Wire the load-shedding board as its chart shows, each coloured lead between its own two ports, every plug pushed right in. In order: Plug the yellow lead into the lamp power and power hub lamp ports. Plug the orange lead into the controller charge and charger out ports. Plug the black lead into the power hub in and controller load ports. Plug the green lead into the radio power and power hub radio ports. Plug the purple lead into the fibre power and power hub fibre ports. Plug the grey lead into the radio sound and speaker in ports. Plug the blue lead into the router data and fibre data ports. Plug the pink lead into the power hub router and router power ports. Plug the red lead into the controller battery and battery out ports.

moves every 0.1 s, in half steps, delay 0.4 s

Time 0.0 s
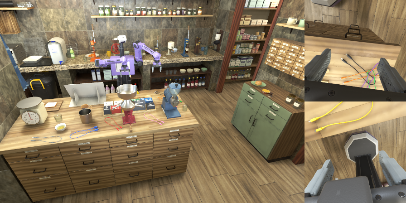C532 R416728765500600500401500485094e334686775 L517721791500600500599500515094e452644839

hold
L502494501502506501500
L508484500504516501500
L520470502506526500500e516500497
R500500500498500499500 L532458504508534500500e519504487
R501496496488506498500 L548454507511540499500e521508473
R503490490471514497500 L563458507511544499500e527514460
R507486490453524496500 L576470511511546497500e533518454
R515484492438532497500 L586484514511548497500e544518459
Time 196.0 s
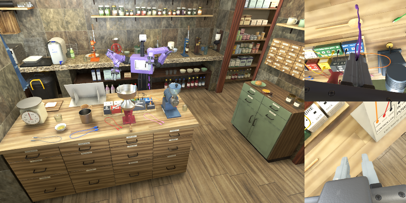C532 R383729740482585450406500535027e355674842 L494696740494596472599501483003e554657818

L602546534515486498500e575562515
L579562529517482499500e560560504
L545576523520478498500e535546494
L494580513520478498500
L447576502516482497500
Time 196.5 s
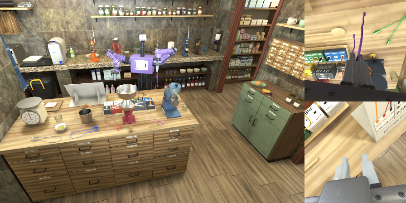C532 R383729740482585450406500535027e355674842 L519702747495598481600503491003e570664825

L411568495511486497500
L396562491509488499500
L391558487506490500500
L392558485504492501500
L392558485504492501500
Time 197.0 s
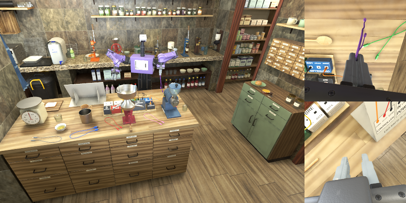C532 R383729740482585450406500535027e355674842 L526716751498600493600502505003e576671823

L390560484
L390560484504494501500e419506445
L392564485e418514447
L394566484e417522449
L396570484e418526453
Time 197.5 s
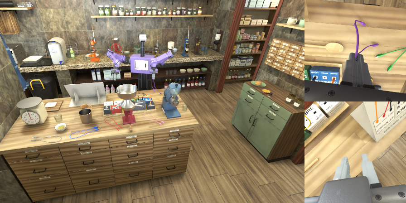C532 R383729740482585450406500535027e355674842 L505729749500600498599500512003e561667812

L398574485e418532455
L400578485e419538458
L406582485e418544460
L410586487e419550464
L416590486e422556467
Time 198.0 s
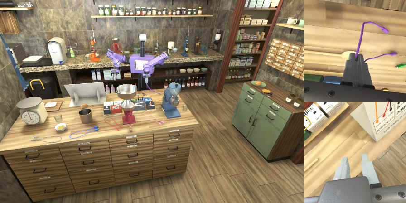C532 R383729740482585450406500535027e355674842 L483742746501600501599499515003e543669801

L422594488e425560472
L432592489e434560477
L442586490e443558482
L458570493497500501500e458548487
L470554495
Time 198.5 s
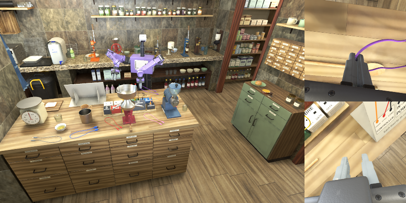C532 R383729740482585450406500535027e355674842 L464759743501600501599499515003e526678793

L482540497
L486528498
L490524499
L492518498
L494514498
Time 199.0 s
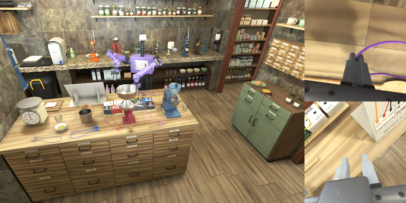C532 R383729740482585450406500535027e355674842 L453775741500600501599499515003e514689789

hold
hold
hold
L500500500500500500524
hold
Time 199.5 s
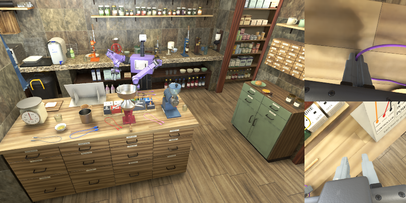C532 R383729740482585450406500535027e355674842 L451780741500600500599500515003e512693789

hold
hold
L500498500
L500488500
L497474501
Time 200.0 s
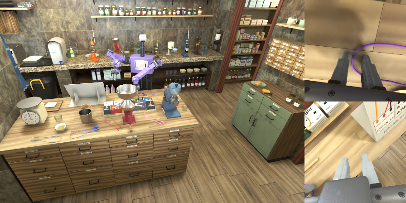C532 R383729740482585450406500535027e355674842 L451781741500600500599500515027e511693789

L490452505
L478436510501496504500
L461436517502482513500
L444444524504464526500e515472507
L434458530508452534500
L432468529513444538511
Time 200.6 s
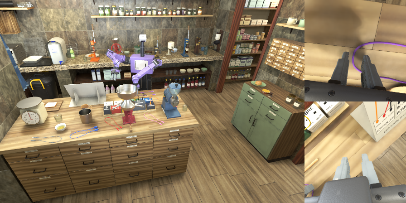C532 R383729740482585450406500535027e355674842 L450777741500600500599500515027e511691789

L435474526518442537500
L440478523520440536500
L445478521523440532500
L448480517528440532500e516502497
L456480513533438529500e516506495
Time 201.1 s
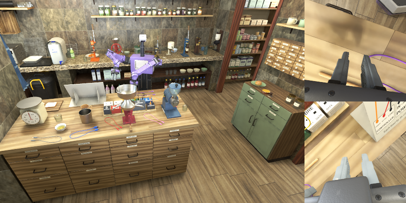C532 R383729740482585450406500535027e355674842 L440766746483599502591515538037e513685791

L463484510538440526500e519514491
L474486504541442523500
L481490500542448521500
L490492497538454518500
L497492495533462515500
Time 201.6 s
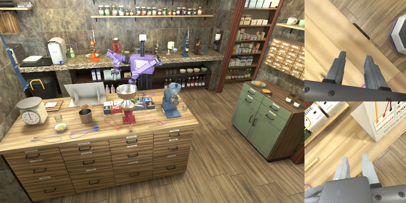C532 R383729740482585450406500535027e355675842 L429762749462592505566523572038e516684791

L499494496524476510500
L501498498513488504500
hold
hold
hold
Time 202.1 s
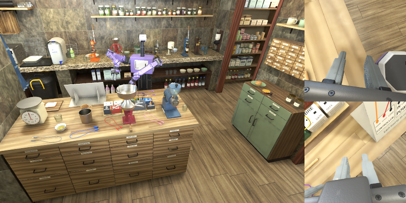C532 R383729740482585450406500535027e355674842 L424760750444582512528505596038e520687789

B500500501
B496500510
B490500525
R504498501 L504498501 B484499542
B480499555
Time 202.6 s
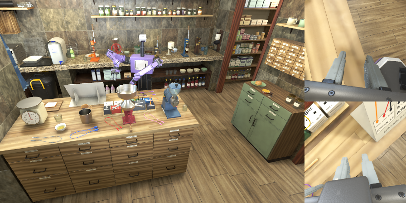C532 R383729740482585450406500535027e355674842 L424760750442580514523500597038e520688789

R510496503 L508496502 B477499563
B475499565
L500500500500498500500 B476499562
B480499554
B485499541
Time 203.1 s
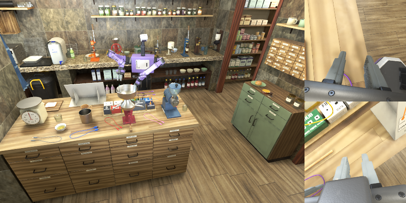C532 R405729736489585448402500521027e361674835 L445760752440580506509500600038e532688802

B491500525
R497502497 L497502497 B498500511
R493502496 L492502498500502500500 B506500511
B515500523
R501502496 L501502496 B523501539
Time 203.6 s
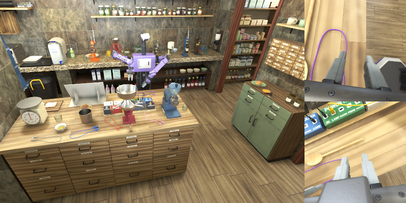C532 R437729738499585447400500502027e375674824 L473759761440580493488500599038e549688829

R510502495 L510502495 B530501553
B536502562
B541502569
L502500501 B544503573
R502500501 B546503575
